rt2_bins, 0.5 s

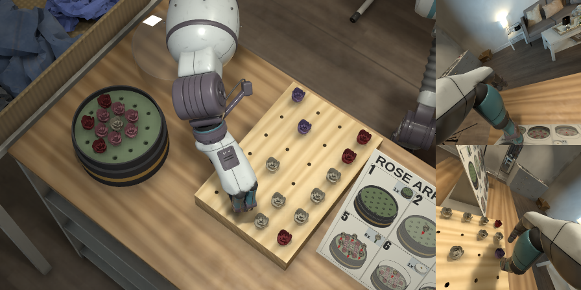R 692 -499 138, 0 -1 -100, 73 68 -1, 29, tips 21 24 153, 22 92 155, 8 54 92. L 831 -53 295, 0 0 -100, -100 0 0, 119, tips 21 13 152, 30 -130 154, 6 -130 154. Camera 1224 -335 1441, -43 -16 -89, -30 95 -3

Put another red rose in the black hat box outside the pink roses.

0 159 206 115 128 128 128 193 128 128 128 128 128 128 128 128 128 128 128 128 128 128 128 0 128 128 128 128 128 128 128 128 128
